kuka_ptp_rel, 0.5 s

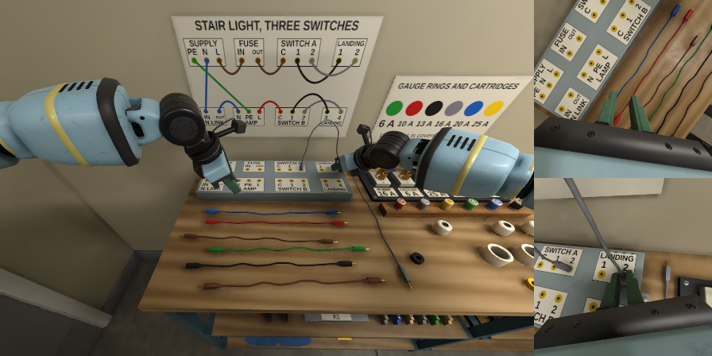R joints 118 44 -105 84 72 -38 32, 701 -246 64, 63 24 -74, 34 -94 -1, 12. L joints 132 34 -103 102 98 -63 -3, 538 86 134, 20 -30 -93, -93 -36 -8, 23. Torso joints 411. Base. Head 0 42. Camera 195 0 464, 74 0 -67, 0 -100 0

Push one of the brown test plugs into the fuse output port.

R: PTP_REL {A1 -0.03, A2 0.00, A3 0.12, A4 -0.19, A5 0.44, A6 -0.10, A7 -0.50}
R: GRIP(27.5)
